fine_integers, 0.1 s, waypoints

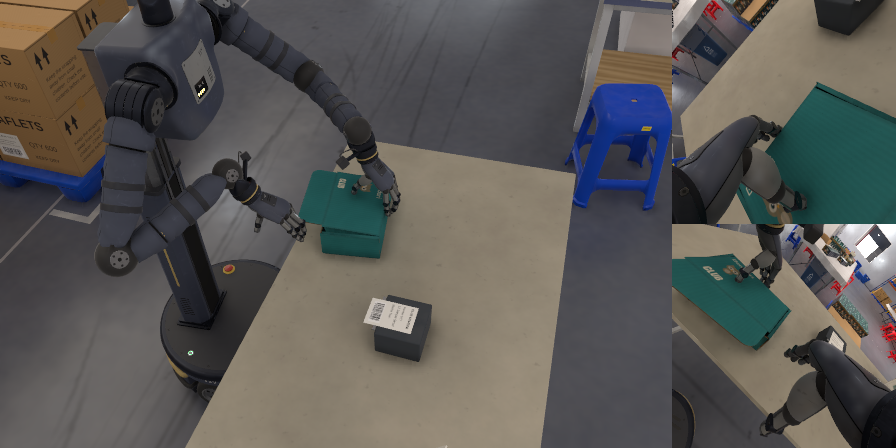R 333 -181 134, -3 -3 -100, 99 13 -4, 96, tips 15 -12 123, 21 105 125, 4 106 126, -13 107 122, -28 104 102. L 537 13 84, -27 6 -96, -92 28 28, 96, tips 14 9 123, 21 -104 125, 4 -107 125, -13 -106 121, -28 -104 102. Base. Camera 799 -1213 1264, -20 68 -71, 97 22 -7
33340,-18088,13433,-20706,-23528,673,9600,1483,-1221,12278,2102,10452,12463,359,10600,12557,-1278,10703,12165,-2845,10431,10228,53746,1317,8446,17460,-23599,-3131,9600,1403,942,12259,2076,-10438,12459,399,-10665,12514,-1293,-10638,12121,-2832,-10415,10237,0,0,0

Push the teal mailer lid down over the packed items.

31769,-11267,13433,-20833,-23330,728,9600,1489,-1211,12317,2102,10613,12439,366,10537,12547,-1288,10643,12200,-2801,10381,10252,53760,1475,8343,17407,-23619,-3256,9600,1459,786,12304,2133,-10676,12314,409,-10605,12481,-1289,-10656,12117,-2837,-10430,10247,57,0,8
